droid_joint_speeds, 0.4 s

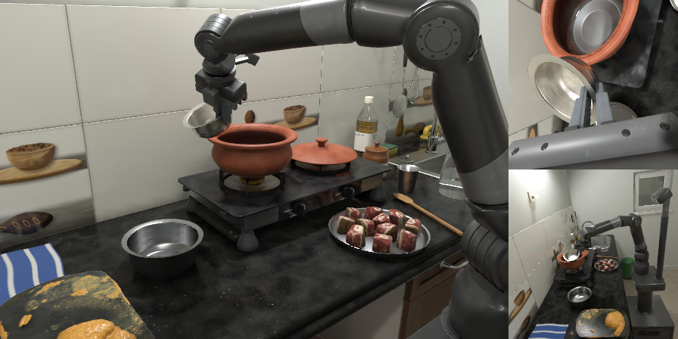R joints -61 20 -34 81 -21 68 -74, 614 255 343, 45 -33 -83, -87 -38 -32, 10. Camera -208 766 551, 76 -56 -33, -59 -81 0

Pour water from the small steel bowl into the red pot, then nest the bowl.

[0.09, 0.07, 0.27, 0.04, 0.58, -0.21, 0.19, 1.00]
